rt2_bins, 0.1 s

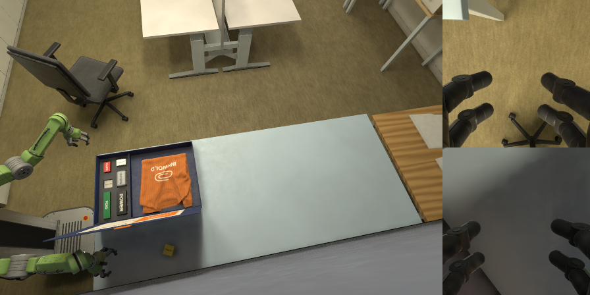R 556 -258 86, 14 -5 -99, 33 94 0, 69, tips 18 -42 147, 18 42 146, -18 43 146, -18 -43 147. L 366 477 67, 0 0 -100, -100 -2 0, 47, tips 18 32 147, 18 -32 147, -18 -32 146, -18 31 146. Base. Camera 1091 -339 1459, 9 41 -91, 98 -17 2

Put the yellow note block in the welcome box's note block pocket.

0 129 128 127 128 129 128 115 128 128 128 128 128 128 128 128 128 128 128 128 129 128 128 128 129 128 160 128 128 128 128 128 128 128 128 128 128 128 128 145 125 128
